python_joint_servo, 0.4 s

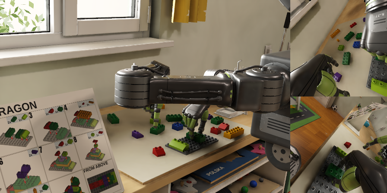R joints 64 30 -75 111 78 -64 -15, 368 22 40, 0 -1 -100, -1 100 -1, 14, tips 15 27 124, 15 68 125, 6 45 63, -10 43 56, -22 42 51. L joints 90 55 -95 117 70 -51 29, 469 141 95, 1 0 -100, -77 64 -1, 53, tips 15 -1 125, 15 -93 125, 6 -44 74, -10 -40 66, -21 -39 60. Torso joints 299. Base. Camera -398 1085 558, 67 -69 -28, -70 -71 6
right.servo_j([1.111, 0.519, -1.302, 1.944, 1.363, -1.116, -0.262])
right.gripper.move(0.014)
right.move_thumb(0.015, 0.027, 0.124)
right.move_index(0.015, 0.068, 0.125)
right.move_middle(0.006, 0.045, 0.063)
right.move_ring(-0.010, 0.043, 0.056)
right.move_little(-0.022, 0.042, 0.051)
left.servo_j([1.569, 0.955, -1.661, 2.035, 1.219, -0.894, 0.509])
left.gripper.move(0.053)
left.move_thumb(0.015, -0.001, 0.125)
left.move_index(0.015, -0.093, 0.125)
left.move_middle(0.006, -0.044, 0.074)
left.move_ring(-0.010, -0.040, 0.066)
left.move_little(-0.021, -0.039, 0.060)
torso.move(0.299)
base.move(0.000, 0.000, 0.000)

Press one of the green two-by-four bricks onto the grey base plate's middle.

right.servo_j([1.100, 0.518, -1.308, 1.938, 1.353, -1.107, -0.268])
right.gripper.move(0.000)
right.move_thumb(0.017, 0.044, 0.119)
right.move_index(0.017, 0.052, 0.121)
right.move_ring(-0.011, 0.043, 0.056)
left.servo_j([1.569, 0.955, -1.661, 2.034, 1.219, -0.894, 0.508])
left.move_index(0.016, -0.094, 0.125)
left.move_little(-0.022, -0.040, 0.059)
